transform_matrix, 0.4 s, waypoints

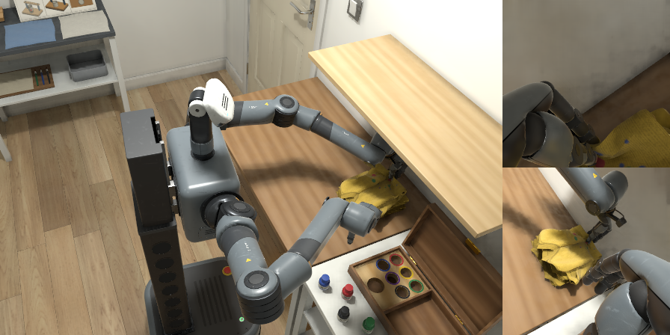R 465 -242 203, 7 6 -100, 76 64 9, 86, tips 17 -5 123, 28 98 125, 6 98 125, -17 98 121. L 766 17 76, -6 -1 -100, -98 -17 6, 0, tips 12 -39 125, 24 -52 125, 6 -55 127, -13 -48 121. Base. Camera -102 -918 1300, 22 66 -72, 96 -28 3
right matrix: -0.646 0.760 0.068 0.465 0.763 0.643 0.063 -0.242 0.004 0.093 -0.996 0.203; gripper: 0.086; thumb: 0.017 -0.005 0.123; index: 0.028 0.098 0.125; middle: 0.006 0.098 0.125; ring: -0.017 0.098 0.121
left matrix: 0.170 -0.984 -0.057 0.766 -0.985 -0.170 -0.010 0.017 0.000 0.058 -0.998 0.076; gripper: 0.000; thumb: 0.012 -0.039 0.125; index: 0.024 -0.052 0.125; middle: 0.006 -0.055 0.127; ring: -0.013 -0.048 0.121
base: 0.000 0.000 0.000

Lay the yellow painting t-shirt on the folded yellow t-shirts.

left matrix: 0.163 -0.985 -0.049 0.769 -0.987 -0.163 -0.012 0.018 0.004 0.050 -0.999 0.071; thumb: 0.023 -0.083 0.101; index: 0.022 -0.028 0.113; middle: 0.006 -0.038 0.118; ring: -0.012 -0.048 0.121
